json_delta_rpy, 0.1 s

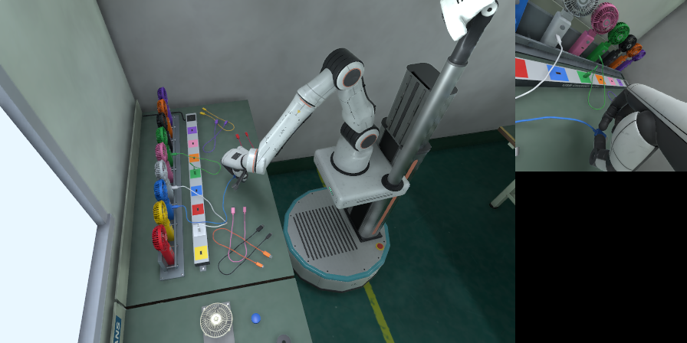R 561 -76 70, -12 -20 -97, 56 -82 10, 1, tips 25 49 154, 26 81 157, 9 62 97, -14 58 86, -30 57 78. Base. Camera 669 787 1137, -15 -62 -77, -97 24 -1

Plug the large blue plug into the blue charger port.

{"arm": {"position": {"x": 10.8, "y": -0.5, "z": 1.9}, "rotation": {"roll": 0.5, "pitch": -1.9, "yaw": -3.4}, "grip": 0.00}}
